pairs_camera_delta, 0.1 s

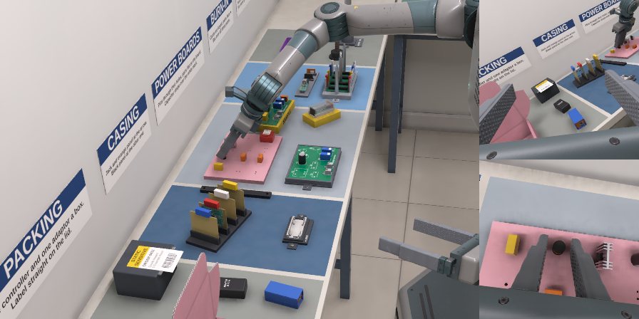R -49 -26 2090, -48 66 58, 26 -53 81, 32. L 311 142 1314, -76 -23 61, 64 -18 74, 128. Base. Camera 1871, -7 -85 -53

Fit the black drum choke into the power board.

R: position x=+1 y=+5 z=+4 rotation rx=+0.0 ry=+0.0 rz=+0.1 | L: position x=+0 y=+0 z=+0 rotation rx=-0.1 ry=+0.0 rz=+0.1 | base forward=+0 left=+0 turn_left=+0.0
